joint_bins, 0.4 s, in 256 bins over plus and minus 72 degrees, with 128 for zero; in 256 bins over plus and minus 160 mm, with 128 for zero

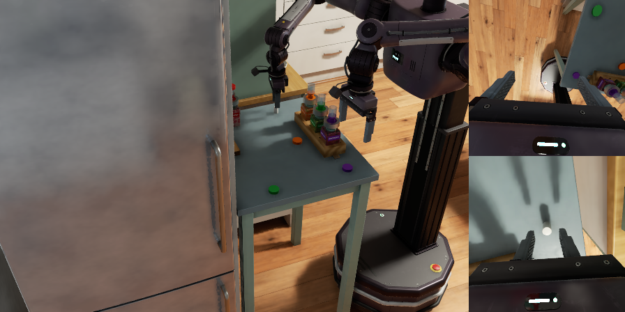R joints 107 76 -128 106 -68 -2 -44, 401 -403 922, 0 0 -100, -31 -95 0, 42. L joints 145 33 -134 100 -75 41 145, 488 215 1195, 0 0 -100, 0 -100 0, 110. Torso joints 801. Base. Camera 1314 1222 2058, -32 -73 -60, -91 42 -3

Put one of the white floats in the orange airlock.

123 127 130 127 130 127 128 77 128 128 128 128 128 128 128 255 128 128 128 128
